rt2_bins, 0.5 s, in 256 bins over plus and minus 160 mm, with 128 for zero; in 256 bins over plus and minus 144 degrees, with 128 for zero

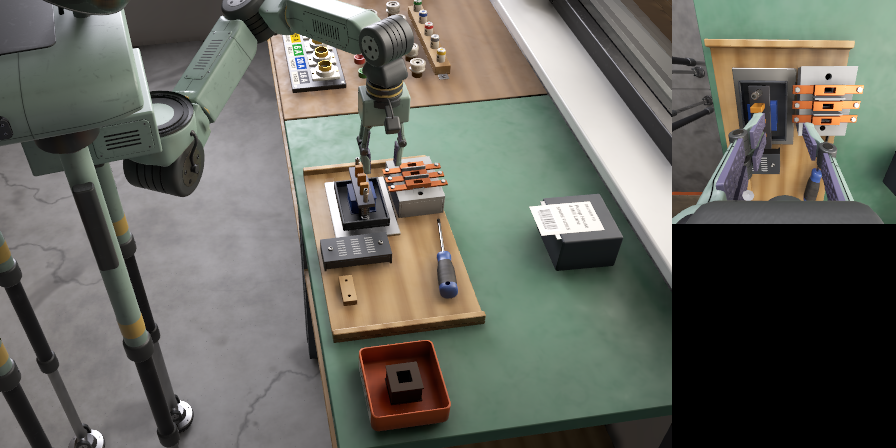R 615 -60 127, 0 0 -100, 99 -15 0, 48. Base. Camera 219 -1094 1012, 20 69 -69, 96 -30 -1

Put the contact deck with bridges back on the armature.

0 179 128 123 128 128 128 124 128 128 128
